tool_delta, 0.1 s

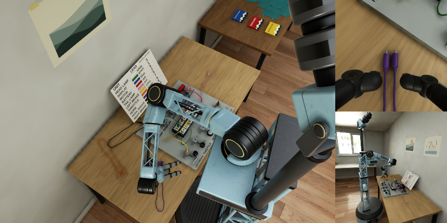R -47 1597 593, 18 75 63, 98 -19 -6, 23, tips 0 -24 158, 30 124 157, 0 22 160, -30 123 158. Base. Camera 1657, 0 85 53, 100 0 0

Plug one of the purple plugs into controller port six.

R512491524500500500501t500500500m500500500r500502498 B500500500
